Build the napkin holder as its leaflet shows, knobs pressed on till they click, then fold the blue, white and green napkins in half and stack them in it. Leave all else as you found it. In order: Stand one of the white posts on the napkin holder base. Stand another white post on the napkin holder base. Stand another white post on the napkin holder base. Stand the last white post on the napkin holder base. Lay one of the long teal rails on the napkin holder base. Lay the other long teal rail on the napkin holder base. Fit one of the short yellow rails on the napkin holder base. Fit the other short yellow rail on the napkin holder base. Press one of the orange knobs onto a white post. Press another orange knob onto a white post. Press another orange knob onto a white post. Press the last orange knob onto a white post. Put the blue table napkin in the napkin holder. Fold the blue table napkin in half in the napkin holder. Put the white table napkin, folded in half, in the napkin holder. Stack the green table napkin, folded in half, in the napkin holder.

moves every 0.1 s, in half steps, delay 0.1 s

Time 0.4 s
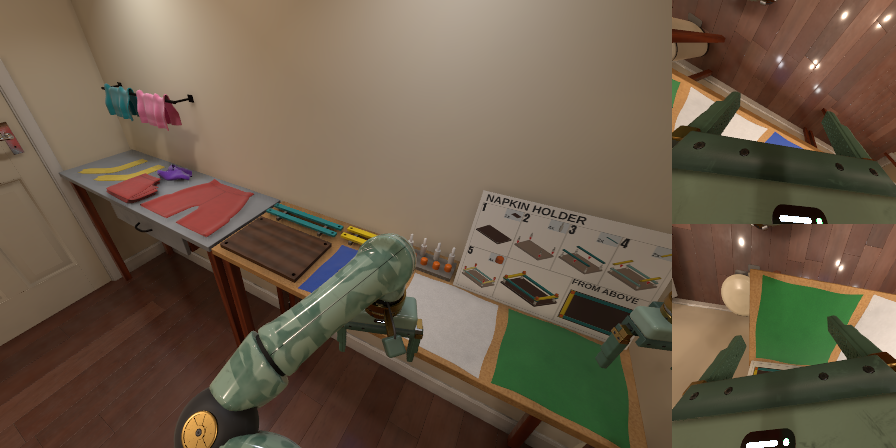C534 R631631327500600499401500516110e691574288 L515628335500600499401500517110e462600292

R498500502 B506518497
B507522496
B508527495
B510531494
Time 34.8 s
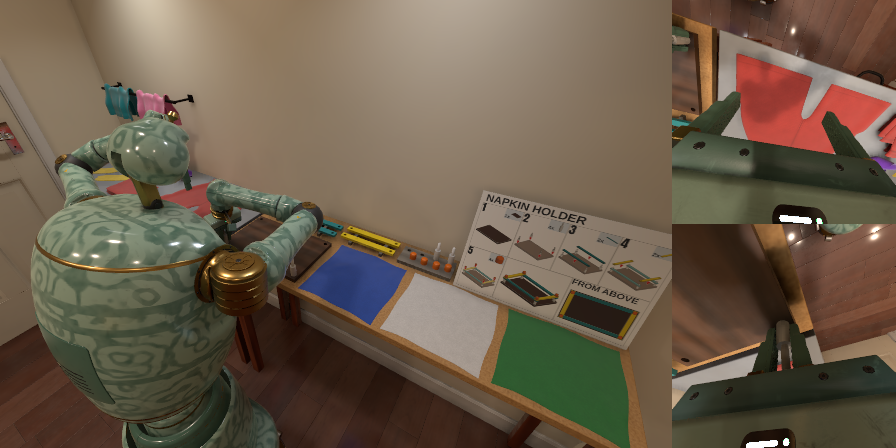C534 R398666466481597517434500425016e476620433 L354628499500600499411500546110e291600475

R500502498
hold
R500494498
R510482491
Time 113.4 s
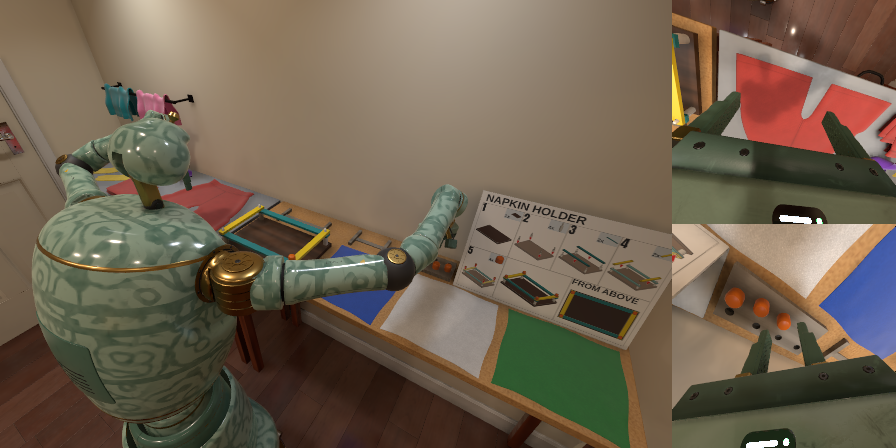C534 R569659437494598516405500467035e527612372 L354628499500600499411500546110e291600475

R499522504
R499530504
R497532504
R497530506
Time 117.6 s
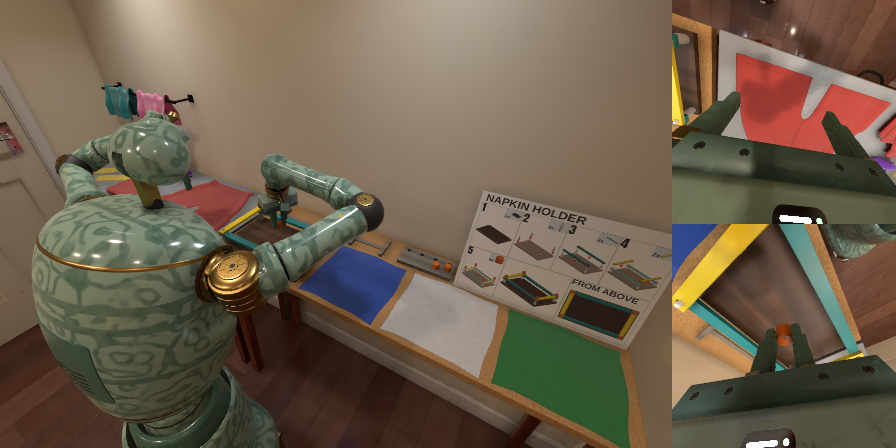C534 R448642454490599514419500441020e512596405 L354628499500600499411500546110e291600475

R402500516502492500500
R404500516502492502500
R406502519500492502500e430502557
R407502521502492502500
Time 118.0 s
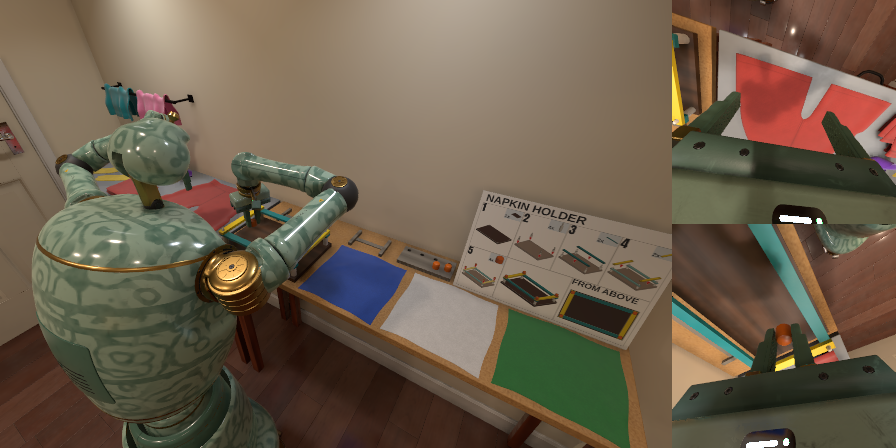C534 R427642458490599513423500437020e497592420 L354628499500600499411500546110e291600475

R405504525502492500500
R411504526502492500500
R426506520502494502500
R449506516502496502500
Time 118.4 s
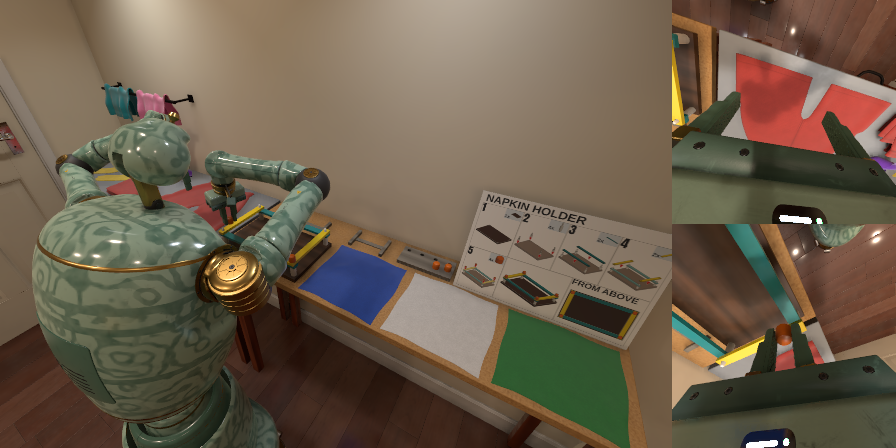C534 R406644463489599512427500432020e479592431 L354628499500600499411500546110e291600475

R474502510
hold
hold
hold
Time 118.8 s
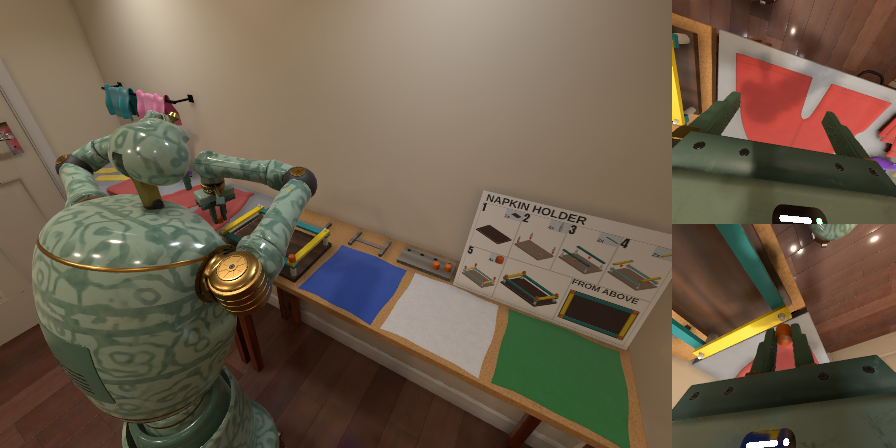C534 R399644465488598513428500431020e473593433 L354628499500600499411500546110e291600475

hold
R500510500
R502522500
R502524500
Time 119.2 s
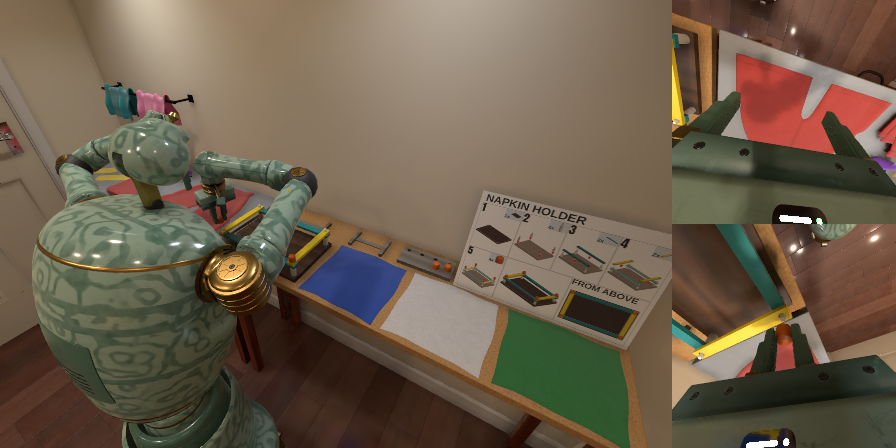C534 R399645465488598513428500431020e473594433 L354628499500600499411500546110e291600475

R500520500
R500518498
R500514498
R500512500
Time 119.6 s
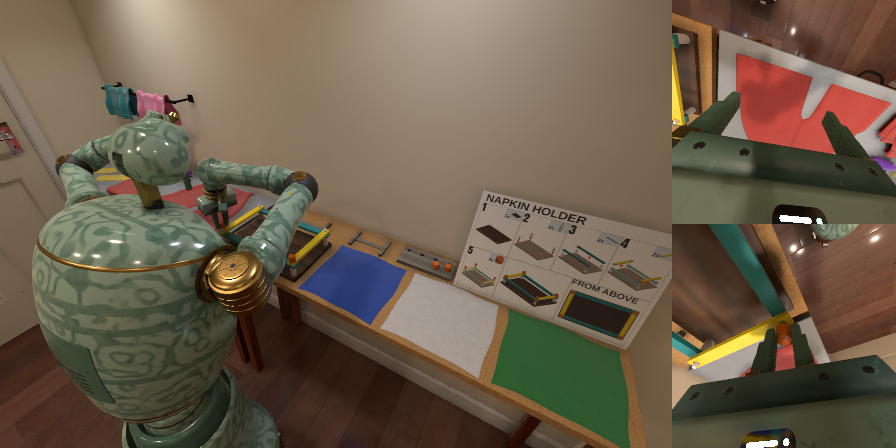C534 R399650466488598513428500431020e474597434 L354628499500600499411500546110e291600475

R500510500
hold
hold
R500500498
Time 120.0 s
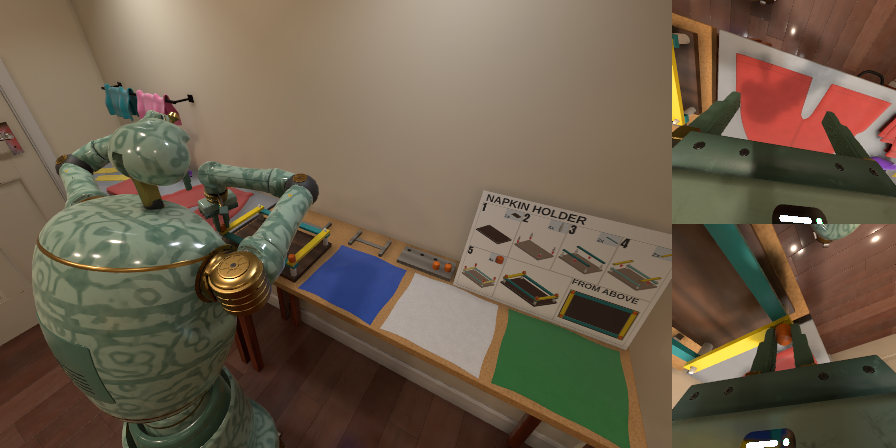C534 R399653466488598513428500431020e474599434 L354628499500600499411500546110e291600475

hold
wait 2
R498500500e498510502
R498502500
R500502498
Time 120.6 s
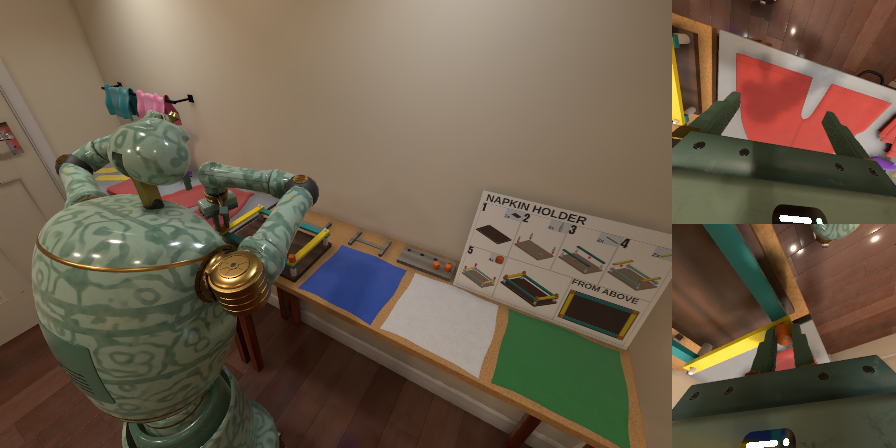C534 R399653466488598513428500431020e474600434 L354628499500600499411500546110e291600475

hold
hold
R500502500
R500504500
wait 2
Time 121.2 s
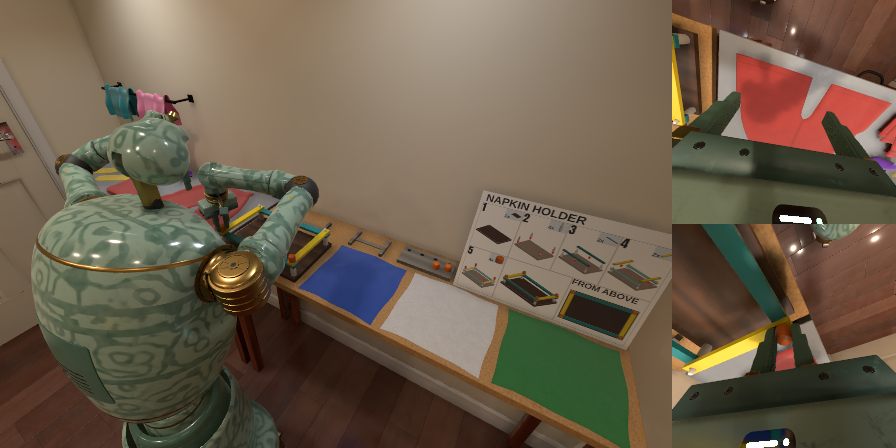C534 R399653466488598513428500431020e474600434 L354628499500600499411500546110e291600475

R500506500
R500508500
hold
hold
R500512500
R500514500
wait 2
R500508500
R500500500
R500496500
R500494500
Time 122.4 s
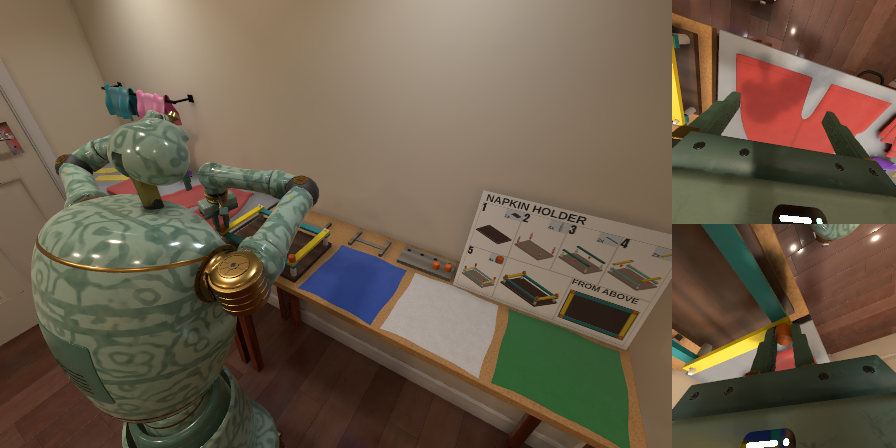C534 R399653466488598513428500431020e474600434 L354628499500600499411500546110e291600475

hold
hold
hold
R500502498
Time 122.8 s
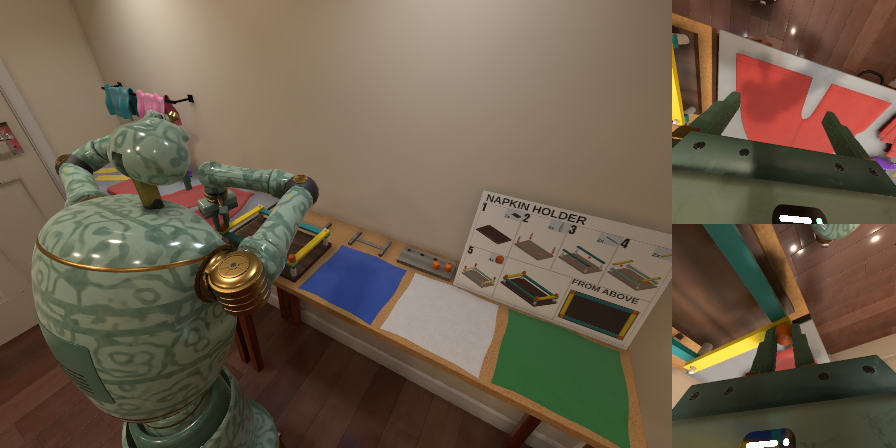C534 R399652466488598513428500431020e474599434 L354628499500600499411500546110e291600475

R500506498
R500506500
hold
hold
R500502500500500500516
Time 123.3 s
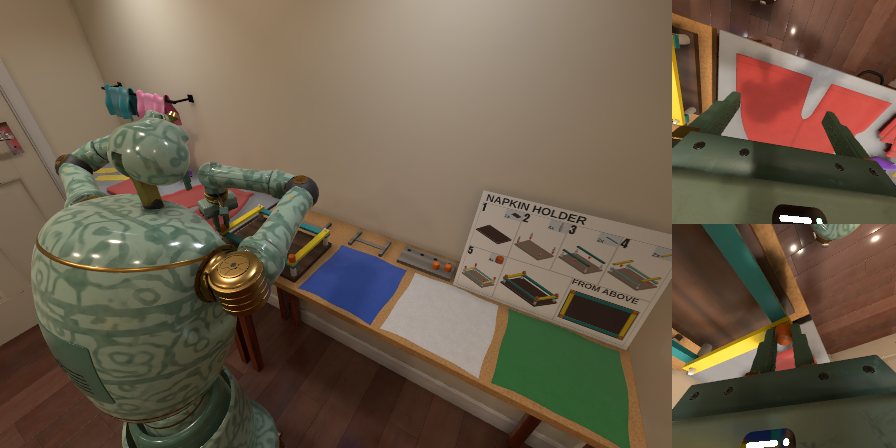C534 R399653466488598513428500431020e474600434 L354628499500600499411500546110e291600475

hold
R500500500
R500494498
R500484498
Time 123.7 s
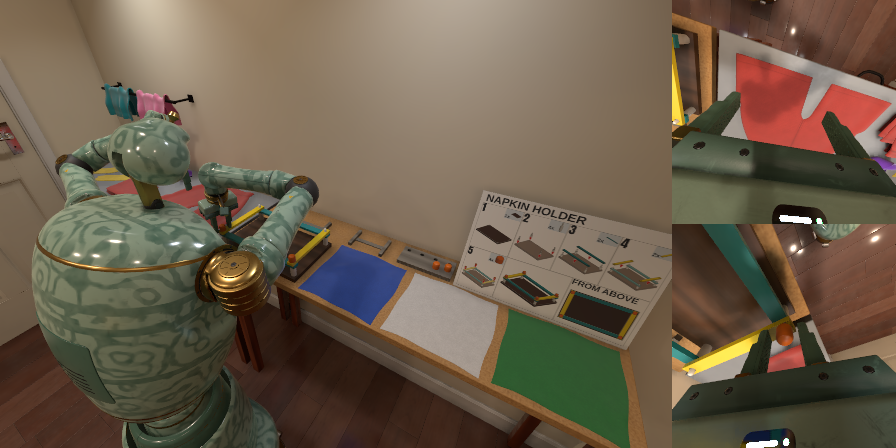C534 R399653466488598513428500431036e474600434 L354628499500600499411500546110e291600475

R500472498
R505464493
R508464487
R506476491
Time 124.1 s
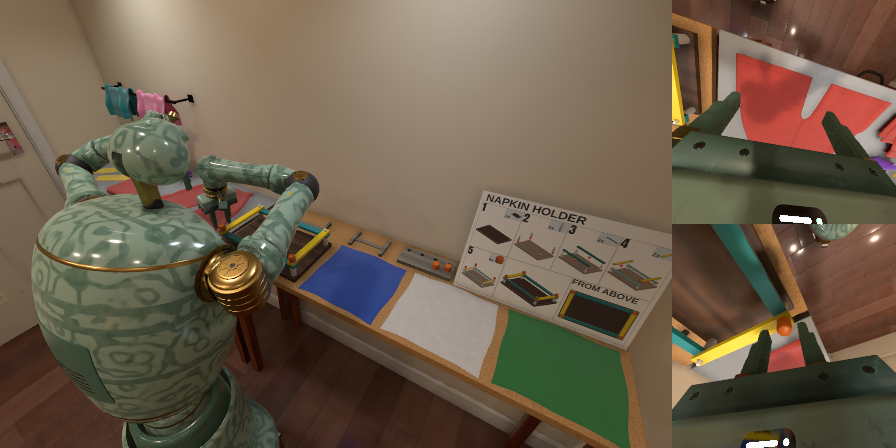C534 R400647465488598513428500431036e474596433 L354628499500600499411500546110e291600475

hold
hold
hold
R521496497500504500500
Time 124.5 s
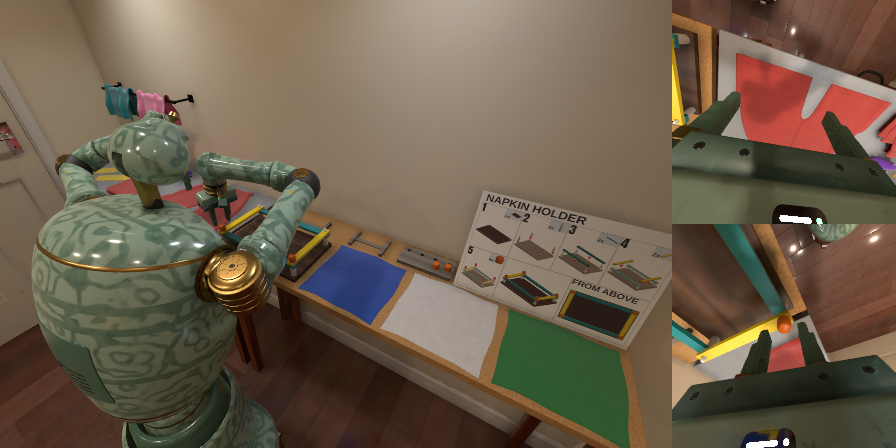C534 R401645464488598513428500431036e475594433 L354628499500600499411500546110e291600475

R546492493500510500500
R570490492500518500500
R587488488500524500500
R595488488498524500500
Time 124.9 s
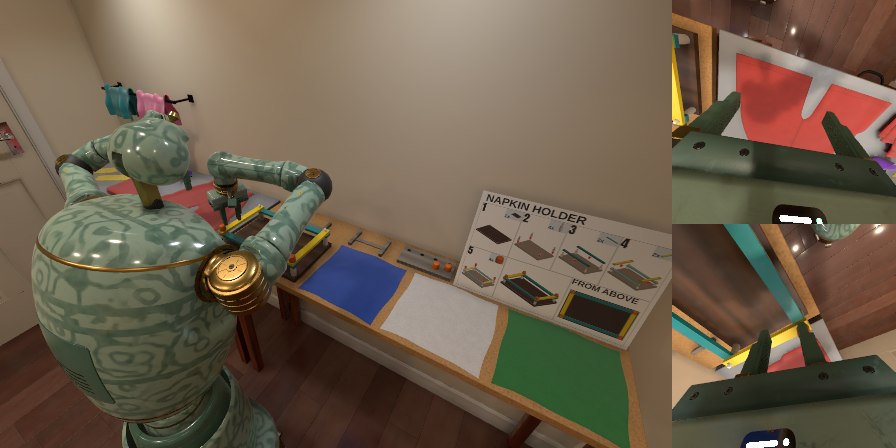C534 R412643463489598514421500438036e483592429 L354628499500600499411500546110e291600475

R595490488498524500500e571496451
R596496486500528500500e567502448
R596500484500532498500
R598500486500534498500
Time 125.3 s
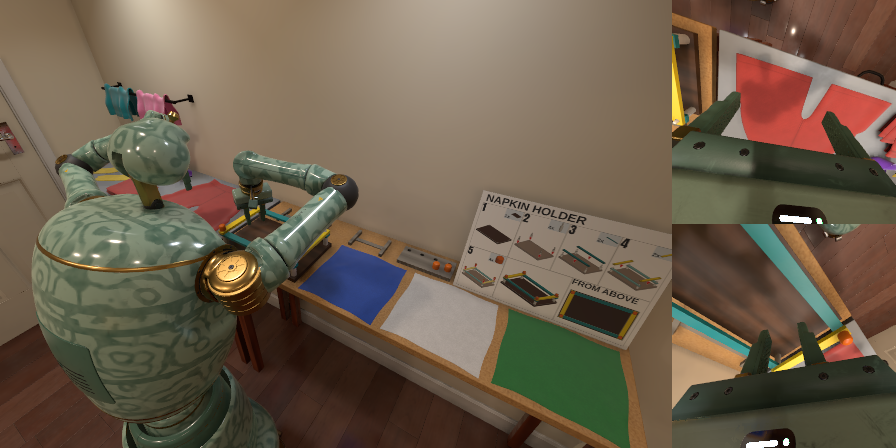C534 R434642460492598516410500456036e499591418 L354628499500600499411500546110e291600475

R596498486500534500500
R596498484500534500500
R596498484498534500500
R596498484498534500500
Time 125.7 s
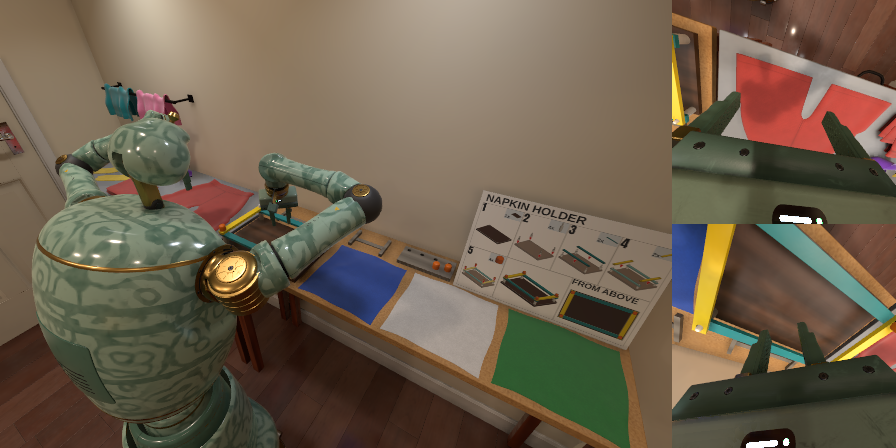C534 R452642458495598518403500477036e512591404 L354628499500600499411500546110e291600475

R594500483500534498500
R594500483500534498500
R594498483500534500500
R594498481500536500500
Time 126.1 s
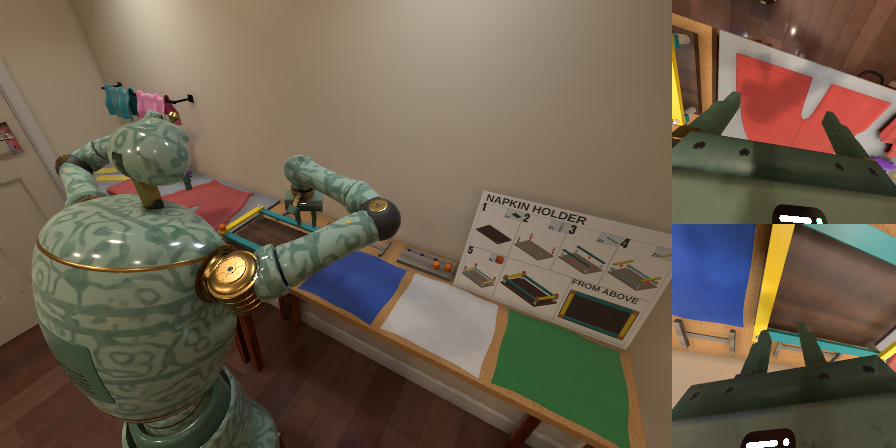C534 R476642454501598518400500506036e520592389 L354628499500600499411500546110e291600475

R594500481500534498500
R592498481500534498500
R592498481500534498500
R591500479502534498500
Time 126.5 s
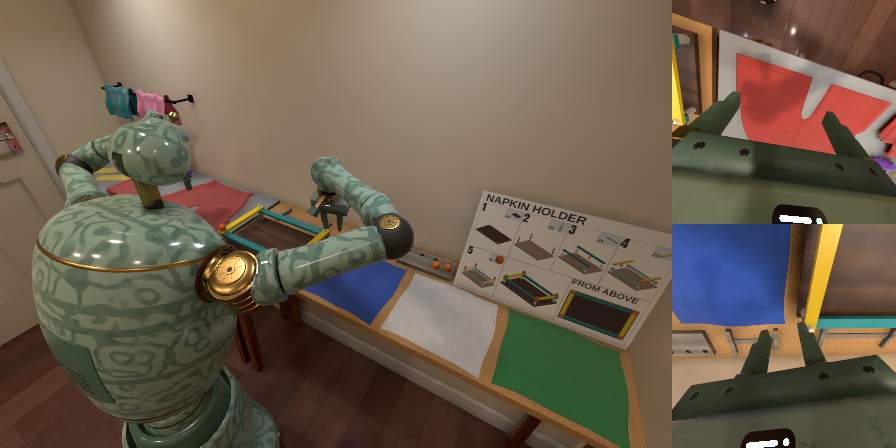C534 R497642450506598518405500533036e525594376 L354628499500600499411500546110e291600475

R591502479502534498500
R589506476500534500500
R589510476500534500500
R589512476500534498500
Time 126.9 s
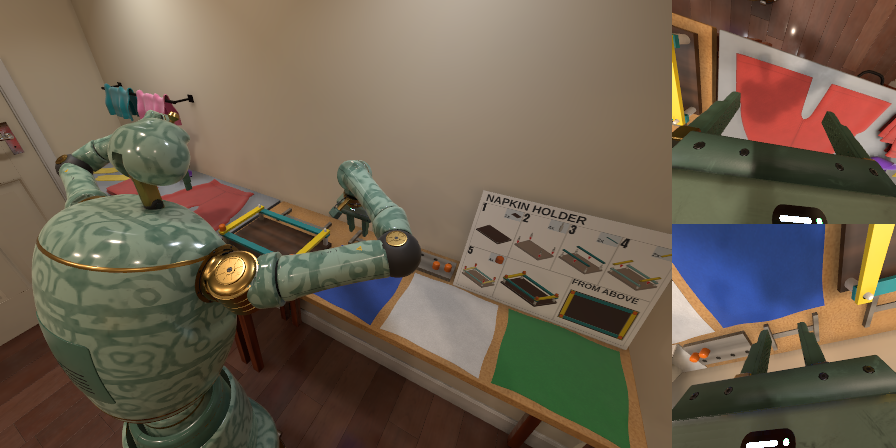C534 R517643445510598516417499556036e526596366 L354628499500600499411500546110e291600475

R589512476500534498500
R587514476500534498500
R587516476500534498500
R589518476500534498500
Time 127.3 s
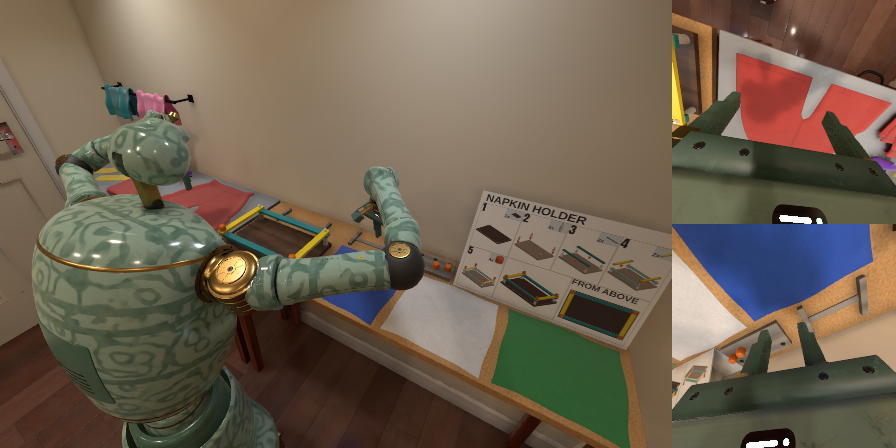C534 R537646440515598513435500576036e527599361 L354628499500600499411500546110e291600475

R587520478500534498500
R586522480500534498500
R586522482502532498500
R587526486502530498500
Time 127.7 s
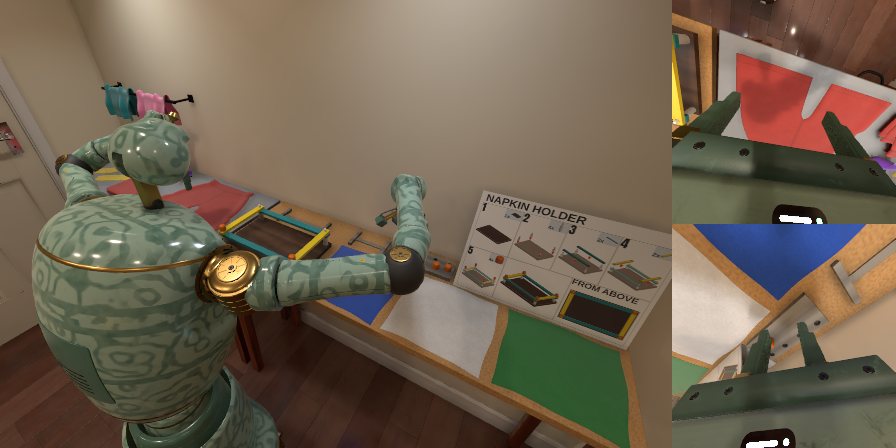C534 R557651435518598508457500590036e527602360 L354628499500600499411500546110e291600475

R585532492500526500500
R568528495500520498500
R547520498500514498500
R524510500
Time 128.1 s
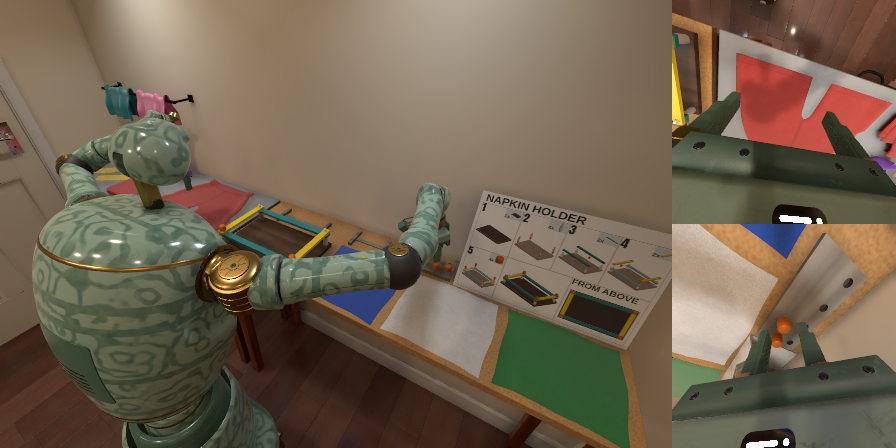C534 R573658432519598505474500597036e528604366 L354628499500600499411500546110e291600475

hold
hold
hold
hold
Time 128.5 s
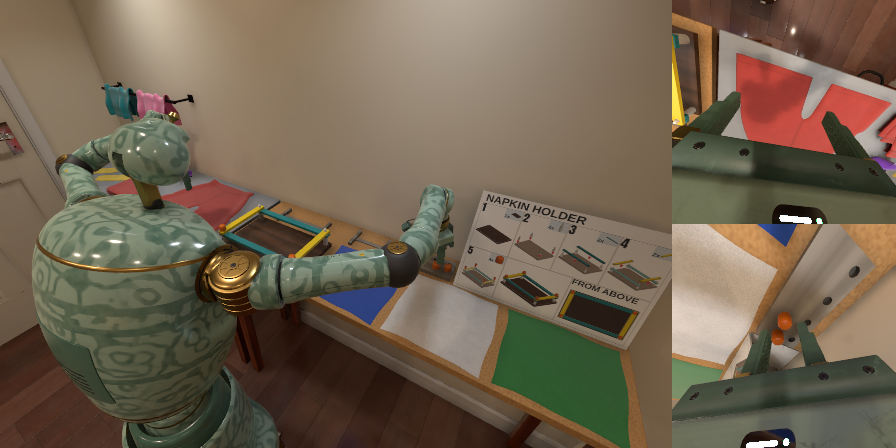C534 R575659433520598505475500597036e527605368 L354628499500600499411500546110e291600475

hold
R502510502500500500497
R504522503
R504528503
R506530503
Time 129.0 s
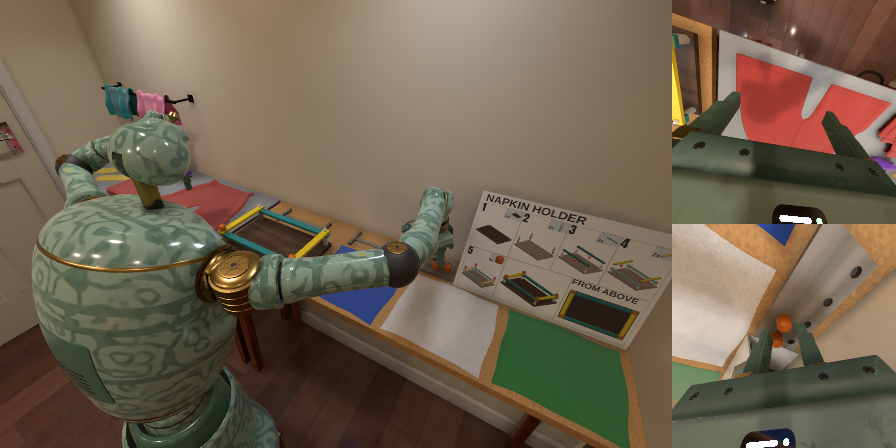C534 R576661433520598505475500597033e527606369 L354628499500600499411500546110e291600475

R506530501
R504526501
R502514498
hold
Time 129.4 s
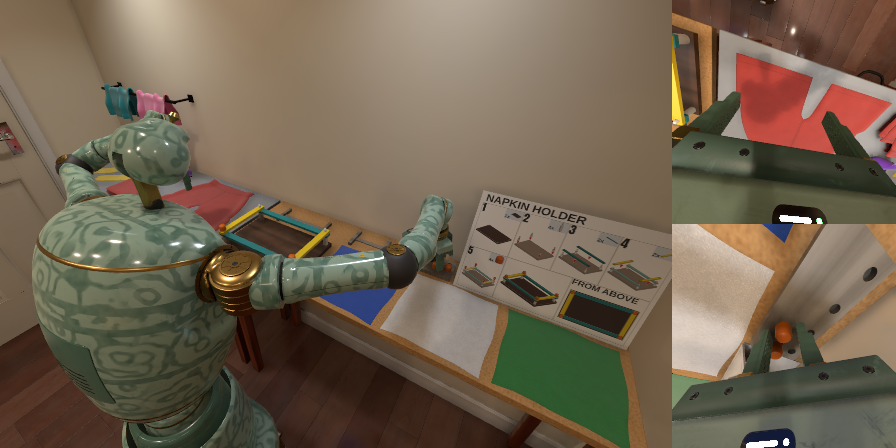C534 R577668434520598505475500597033e527608370 L354628499500600499411500546110e291600475

R500498498
R500498500500500498467
hold
hold
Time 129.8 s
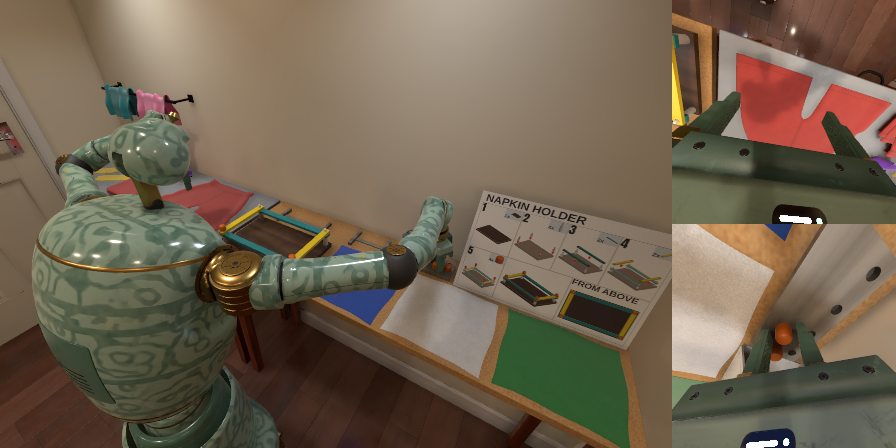C534 R577669434520598505475500597031e527609370 L354628499500600499411500546110e291600475

hold
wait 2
R498476498
R494454499e499476494
R478438500500494500500
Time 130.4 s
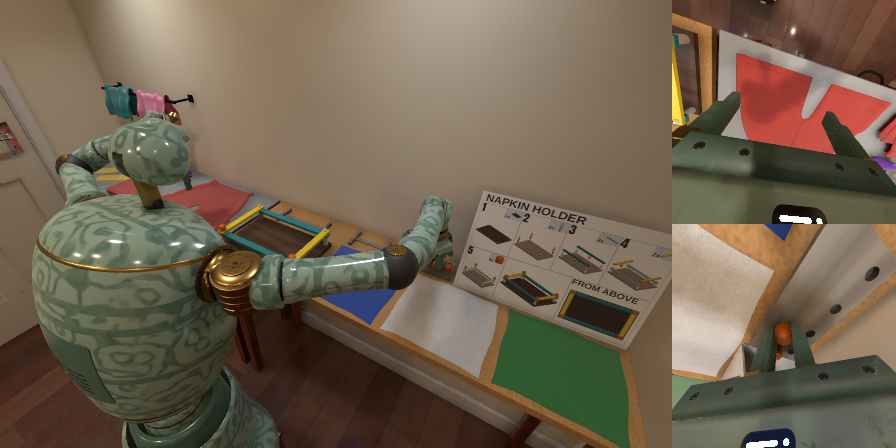C534 R577667434521598505475500597020e527608370 L354628499500600499411500546110e291600475

R459432503500488502500
R436438509500484502500
R416448516500482500500
R409460521500478500500
